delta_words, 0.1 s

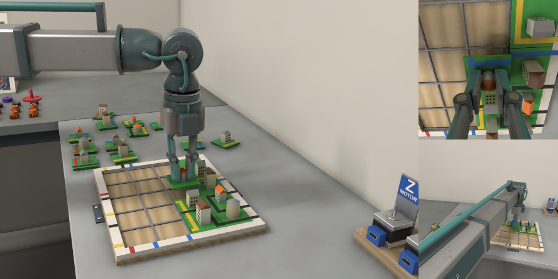R -43 343 678, 0 100 0, 93 0 36, 16. Base. Camera 404, 1 38 93, 100 -2 0

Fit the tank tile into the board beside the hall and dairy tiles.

R down 9 tipaway 0 close 16 B500500500
